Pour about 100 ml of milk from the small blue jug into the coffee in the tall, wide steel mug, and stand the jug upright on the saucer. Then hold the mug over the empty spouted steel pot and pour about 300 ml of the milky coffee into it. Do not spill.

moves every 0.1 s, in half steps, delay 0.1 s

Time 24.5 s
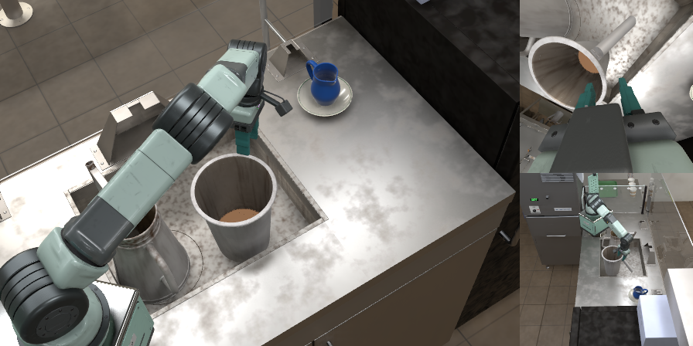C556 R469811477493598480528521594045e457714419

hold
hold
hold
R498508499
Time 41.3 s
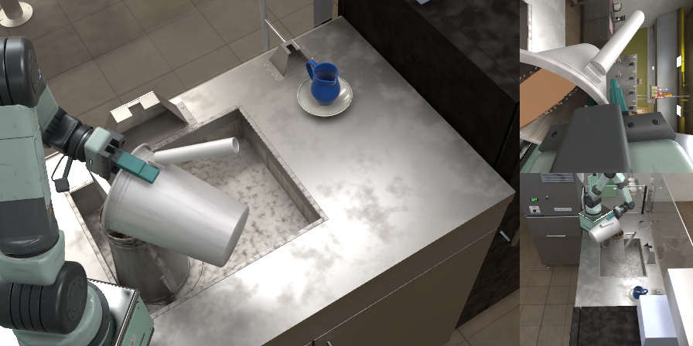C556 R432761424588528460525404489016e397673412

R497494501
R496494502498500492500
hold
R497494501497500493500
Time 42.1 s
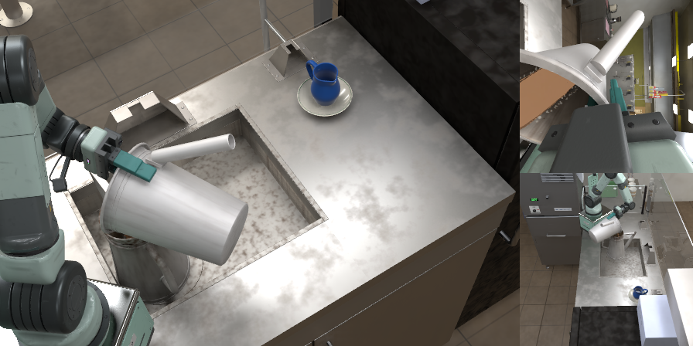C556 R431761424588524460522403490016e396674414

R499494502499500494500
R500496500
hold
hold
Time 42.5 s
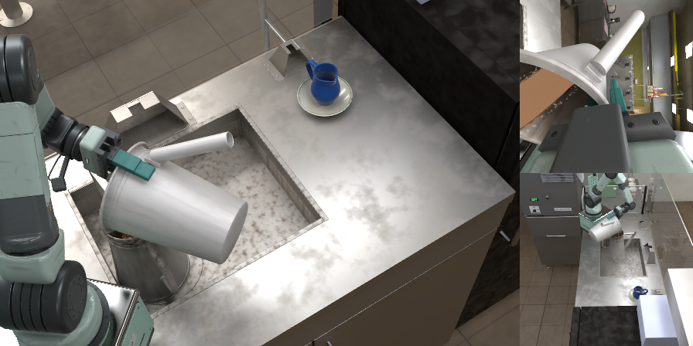C556 R431760425589523460521403490016e395674414

hold
hold
hold
hold
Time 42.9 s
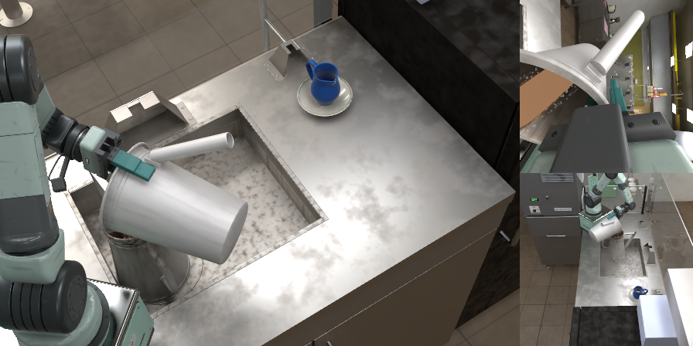C556 R431760425589523460521403490016e395674414

hold
hold
R504498498499500497500
R508500495502500501500
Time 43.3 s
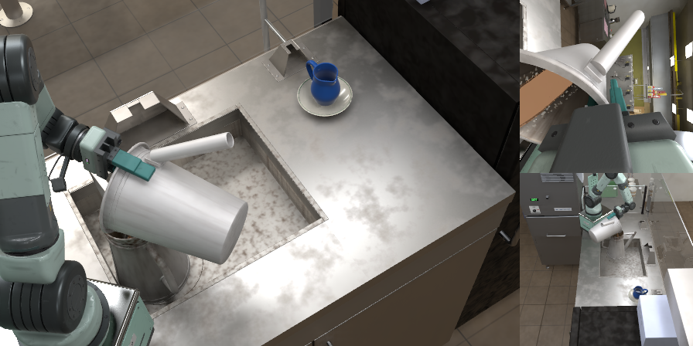C556 R431760425589523460521403490016e395674414

R513504494503500507500
R516506494503500509500
R517510492505500510500
R518512490507500512500
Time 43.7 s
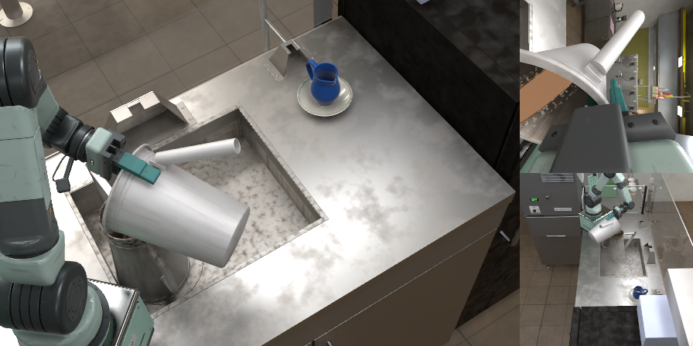C556 R433762423587530461528405488016e397672411

R520514491507500512500
R520512491505502510500
R515510491503502509500
R514510493505500508500
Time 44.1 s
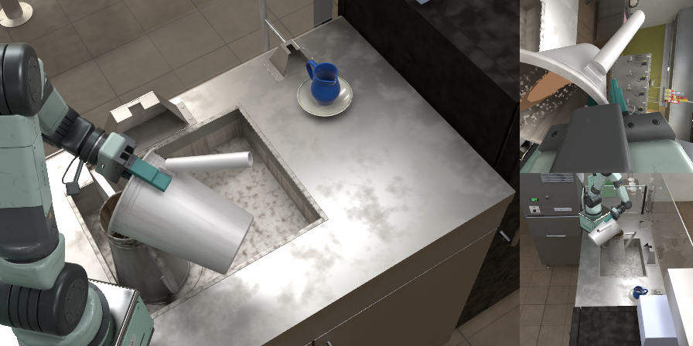C556 R438765422583542462538409483016e399669405

R510508495506500506500
R507504497502500504500
R506502499501500503500
R504500498
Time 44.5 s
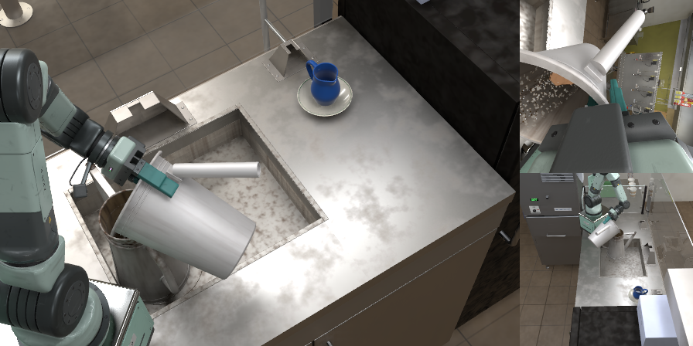C556 R440768420579550464545413479016e401668402

R501498498501500498500
hold
hold
hold
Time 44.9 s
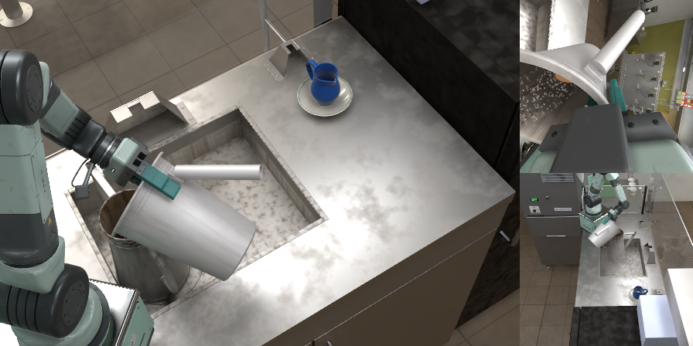C556 R441769420578551464547414478016e401668401

hold
hold
hold
hold
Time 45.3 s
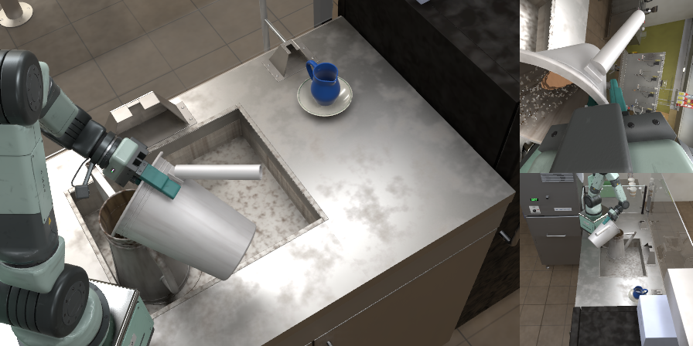C556 R440769420578551464547414478016e401668401

hold
hold
hold
hold
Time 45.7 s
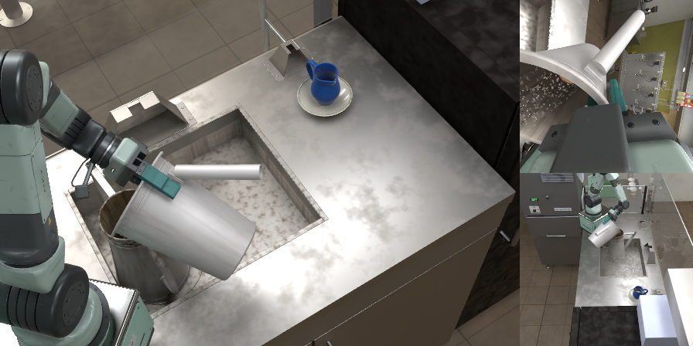C556 R440768420578551464546414478016e401668401

hold
hold
hold
hold
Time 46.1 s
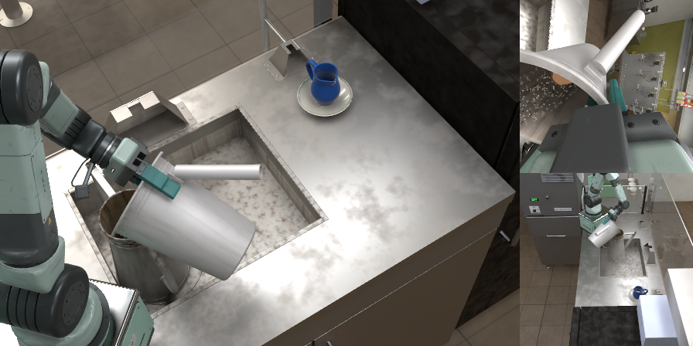C556 R440768420578551464546414478016e401668401

hold
hold
hold
hold
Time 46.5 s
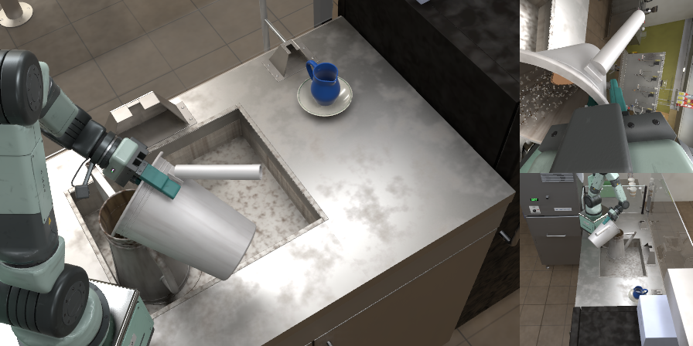C556 R440768420578551464547414478016e401668401

hold
hold
hold
hold
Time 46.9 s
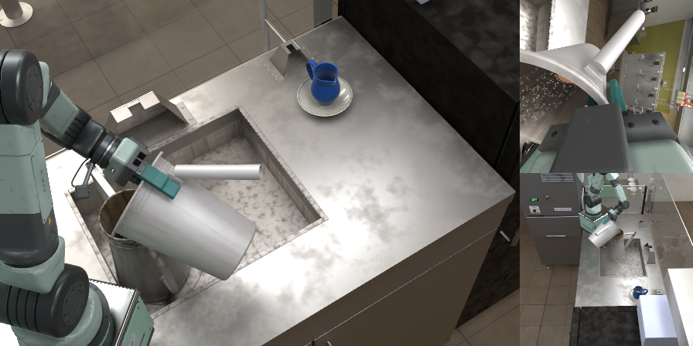C556 R440768420578551464546414478016e401668401

hold
hold
hold
hold
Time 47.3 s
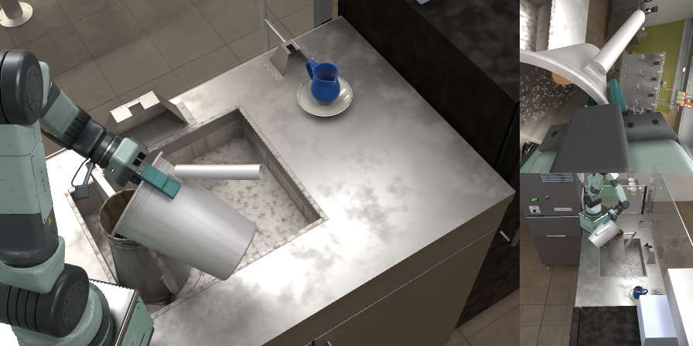C556 R440768420578551464547414478016e401668401

hold
hold
hold
R503496499500500500500
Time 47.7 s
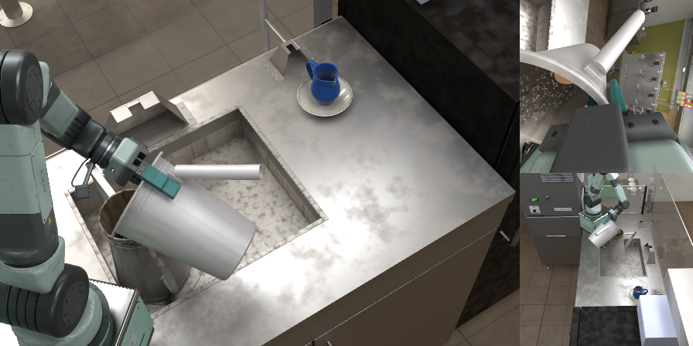C556 R440768420578551464546414478016e401668401

R507496497502500504500
R513496494505500510500
R522498492508498517500
R532502492510494521500
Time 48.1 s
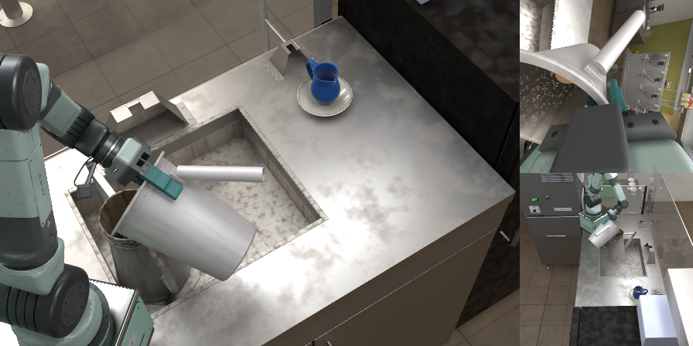C556 R442769419575557466552418477016e401666397

R540508493513492525500
R544516498510486525500
R544520505510482525500
R544522509508478524500
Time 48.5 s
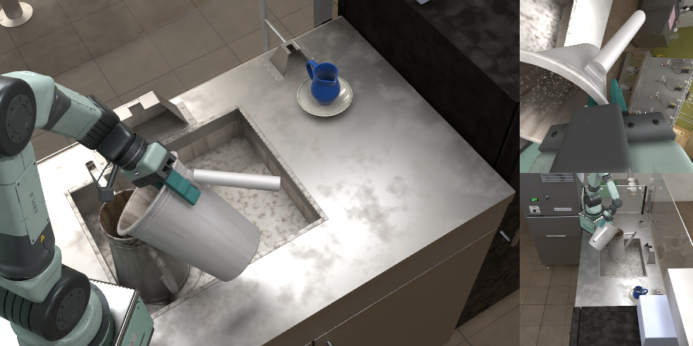C556 R450771418564573476569432474016e402663385

R543522514506478523500
R539520518505478522500
R536520521505476522500
R534518524503474521500
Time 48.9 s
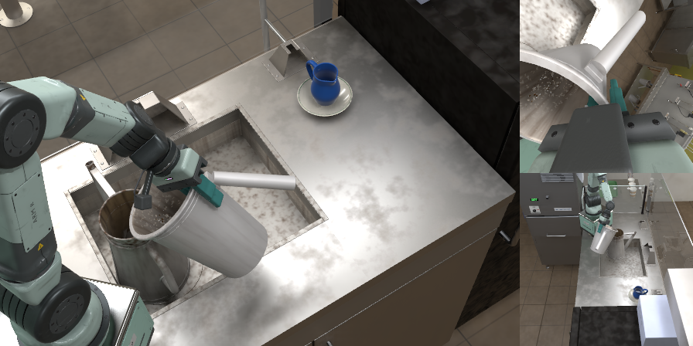C556 R459777421551585489584448484016e406662383

R535518527503474521500
R531518530501474520500
R528516530499472521500
R524516532499470521500
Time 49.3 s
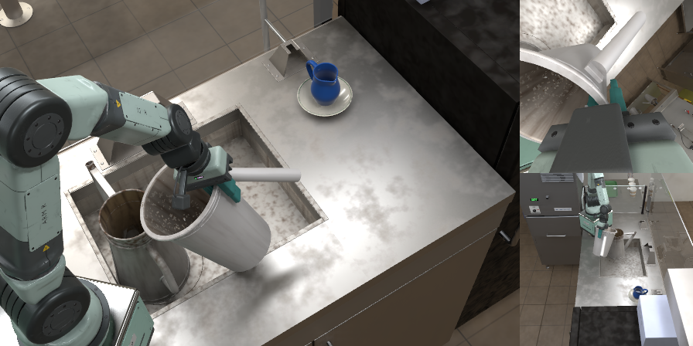C556 R466782426537593499593463500016e414664385

R522516536499472521500
R519516536499472521500
R517516537498470522500e576530497
R512514536496470521500e575534498
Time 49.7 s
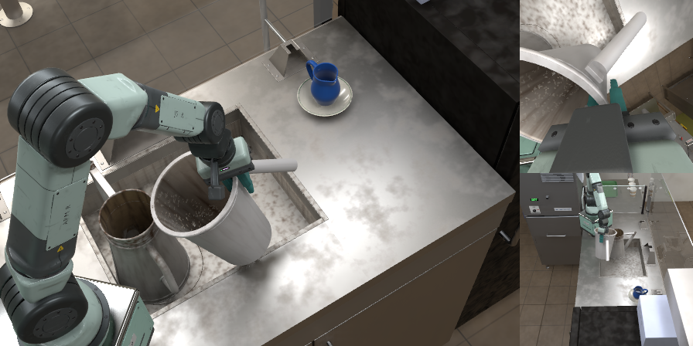C556 R471787434522597503595478521016e426669387

R511514538494470520500e566536505
R507514540494470520500e560538515
R504512541492470519500e556540517
R503510540492468516500e549540520
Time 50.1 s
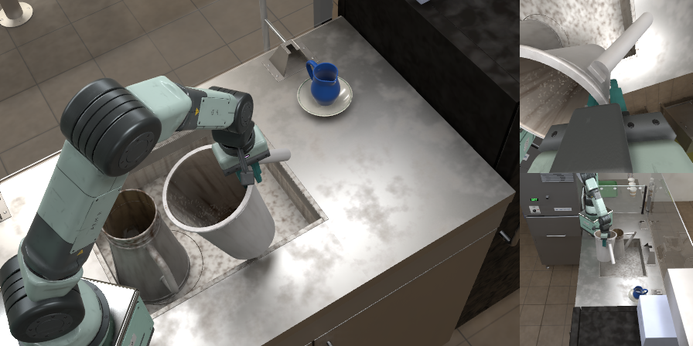C556 R474791442507600502590493543017e440676389

R499512538493468515500e543542525
R498512539492468512500e536542528
R496510540492468512500e532542532
R494508539491468511500e527542536
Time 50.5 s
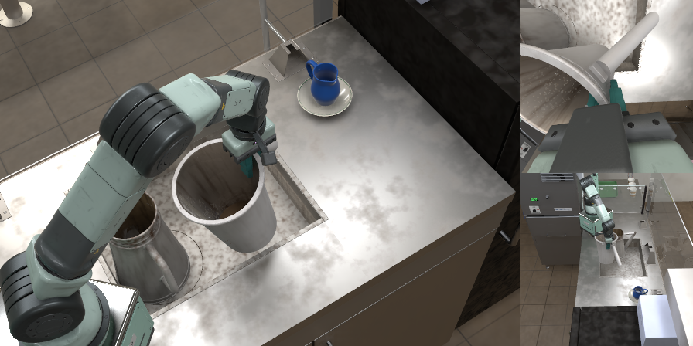C556 R474794450497600496577505563016e449685394

R490508541491468511500e521540537
R489508538492468509500e516540539
R487506539492466509500e512538541
R483506537491466506500
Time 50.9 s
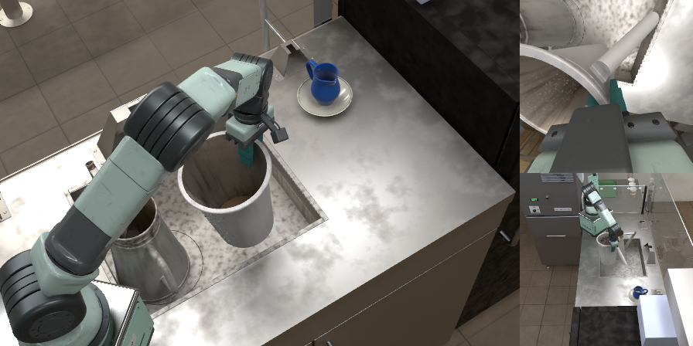C556 R472797460492599487556515581016e454695404

R481506537492466505500
R479510536492466505500
R478518534492468505500
R483538522495478504500
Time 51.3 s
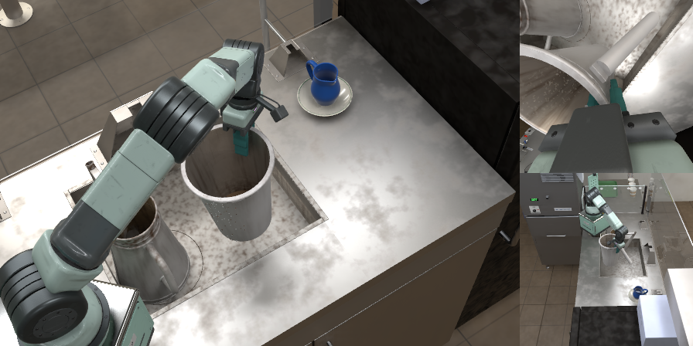C556 R469799467493598480536521591016e454700410

R490552512496488502500
R495544504496494502500
R499524502
R500508500
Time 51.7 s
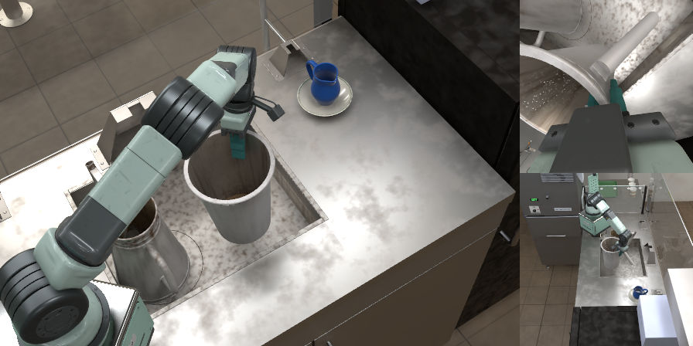C556 R466809470495597478525522594016e455707416

hold
R500496500496500502500
hold
hold
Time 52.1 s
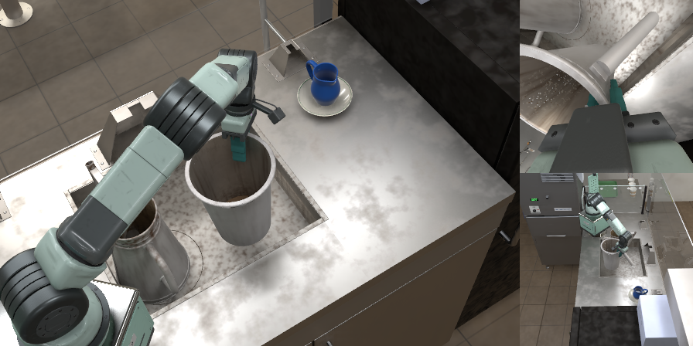C556 R466810470494597478525523594016e455708416

hold
R499494497494500501500
R498500499
R500508500
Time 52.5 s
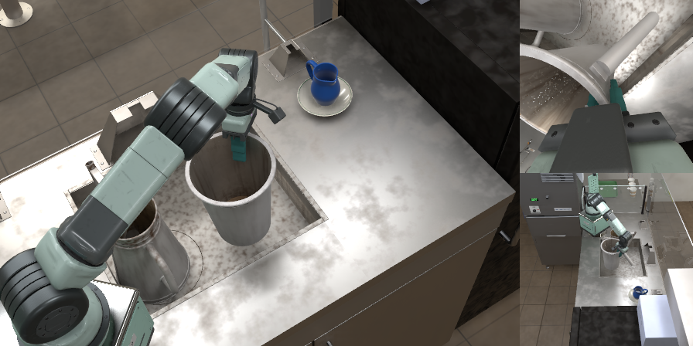C556 R466810470494597477524524594016e455708417

R500524500499500502500
R498542499498500503500
R496556500495500504500
R497560501495500504500
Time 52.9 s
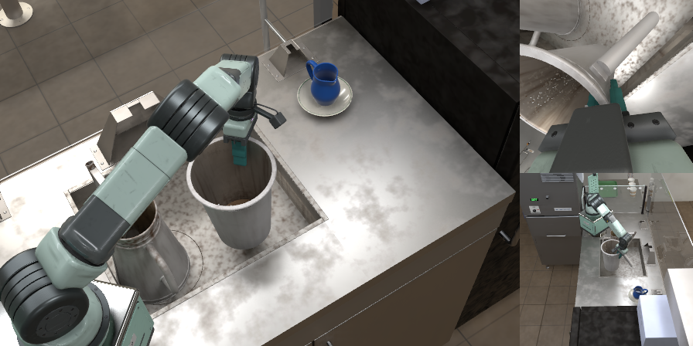C556 R466816470493597477524524594016e456712418

R497558501495500504500
R497542501
R498530499
R500518500
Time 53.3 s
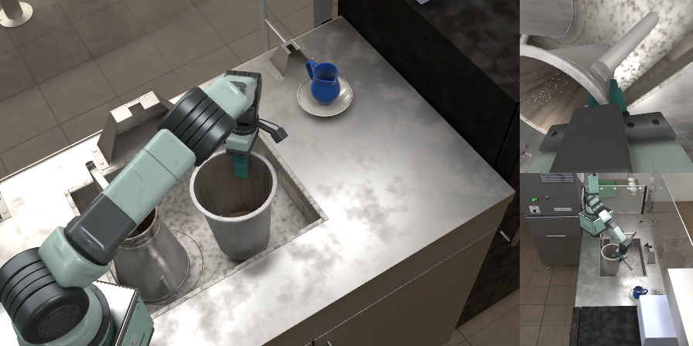C556 R465829470492597476524525594016e458721422

R500510500
hold
R499500497500500500529
hold
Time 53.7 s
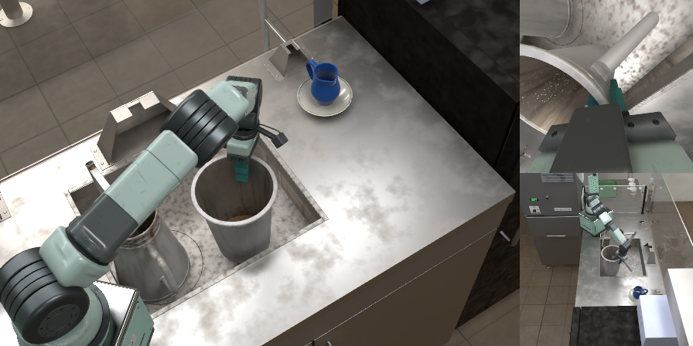C556 R465832471492597476524525594016e458723423

hold
hold
R500502500499500502500
hold
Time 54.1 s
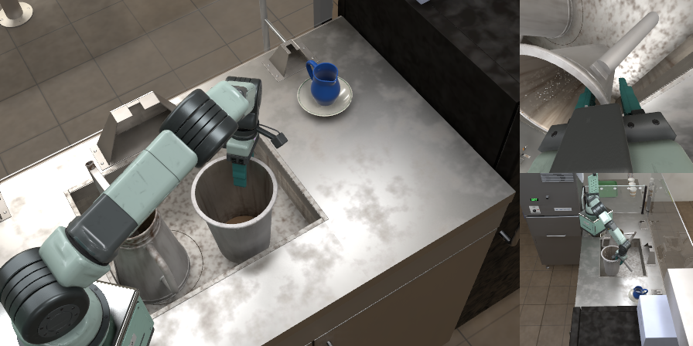C556 R465832470492597477524525594045e458722423

hold
hold
hold
hold
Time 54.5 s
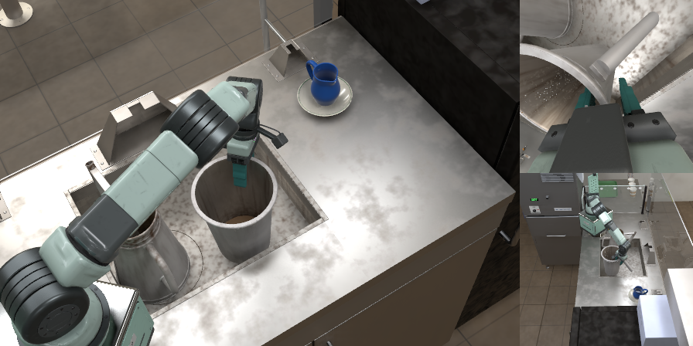C556 R465832470491597476524525594045e458723423

R497502501
hold
hold
hold
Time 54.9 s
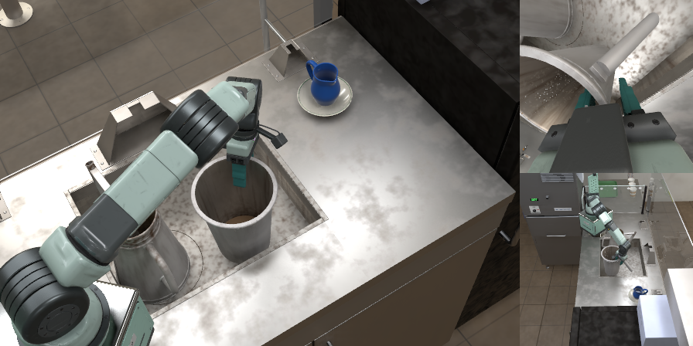C556 R465832470491597476524525594045e458723423

R502490501
R504478505
R505458510
R505440515
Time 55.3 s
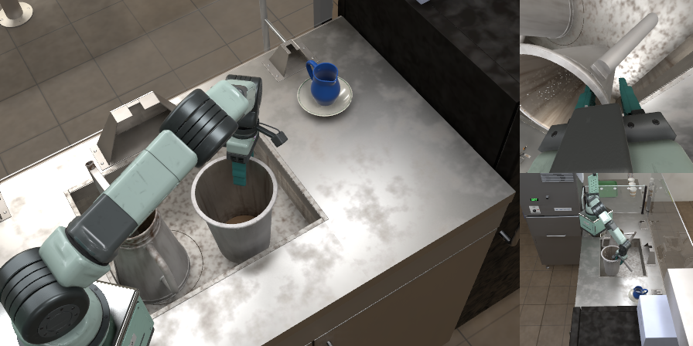C556 R465830471491597476524525594045e458722422

R505424518
R507412519500500500523e492466487
R505408515
R505408508499500502540
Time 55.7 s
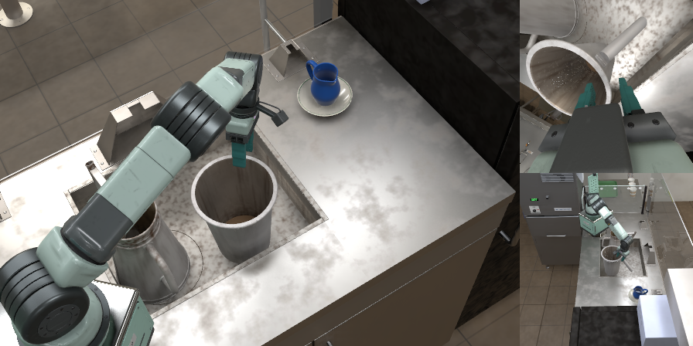C556 R466815474491597477524525594045e456715421

R501418506499500502532
R501428503500500500524
R500448500
R500470500
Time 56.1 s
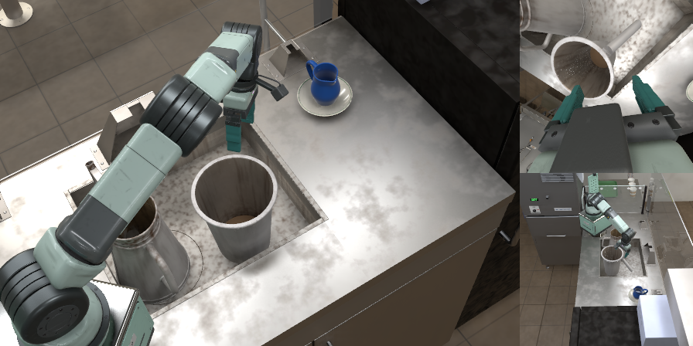C556 R467797476491597477524525594093e453707417

R500486500
hold
hold
hold
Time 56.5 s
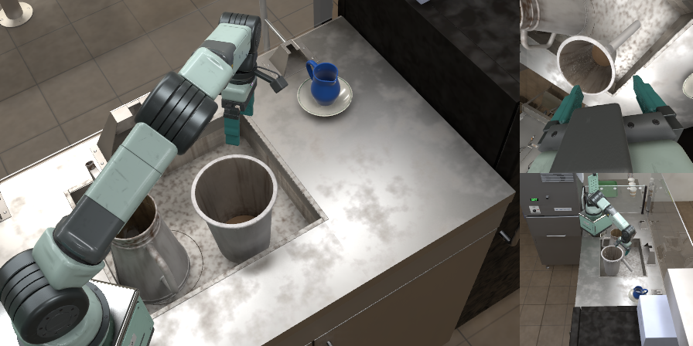C556 R467793476491597477524525594093e453705417

hold
hold
hold
hold
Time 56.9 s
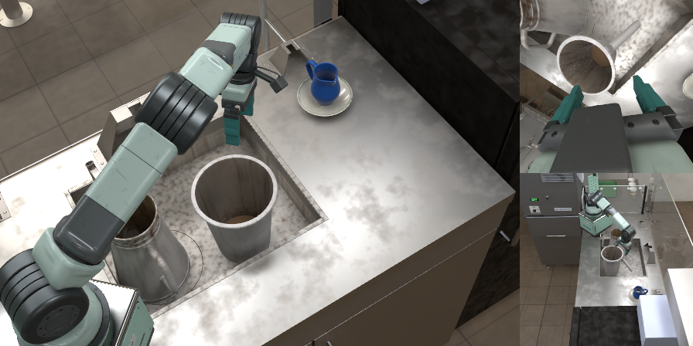C556 R467793476491597477524525594093e453705417

hold
hold
hold
hold
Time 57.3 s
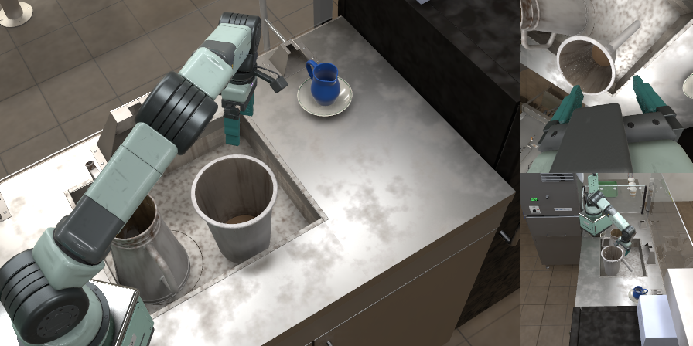C556 R467793476491597476524525594093e453705417

hold
hold
hold
hold
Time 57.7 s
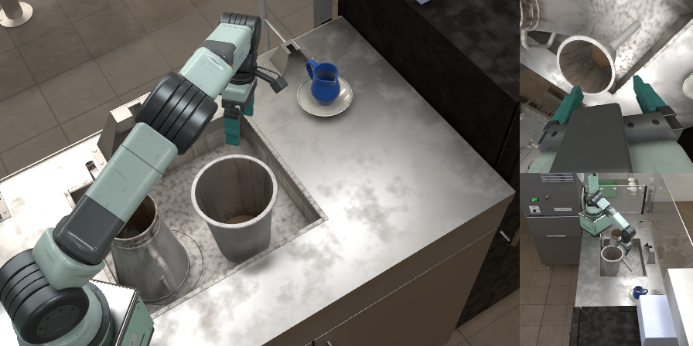C556 R467793476491597476524525594093e453705417

done
